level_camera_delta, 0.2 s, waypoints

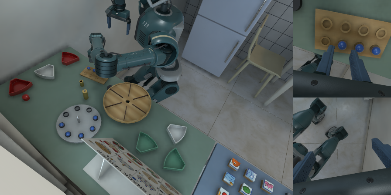R -78 629 960, 0 100 -2, -93 1 37, 110. L -177 809 804, 0 100 0, -91 0 42, 31. Base. Camera 870, 11 79 60, 99 -14 0

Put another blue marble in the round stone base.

R500500500 L499526501500500500501 B500500500
